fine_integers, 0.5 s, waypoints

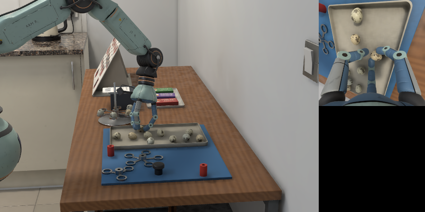R 491 -117 38, -34 -22 -92, 76 51 -40, 23, tips 0 -17 145, 19 10 146, -18 9 146. Base. Camera -391 -1524 637, 54 79 -30, 82 -57 -1
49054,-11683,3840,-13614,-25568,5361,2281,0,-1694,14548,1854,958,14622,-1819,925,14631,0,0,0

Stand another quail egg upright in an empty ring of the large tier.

49068,-11682,5199,-13618,-25572,5359,781,0,-1679,14532,1438,845,14483,-1392,816,14481,5,-4,1
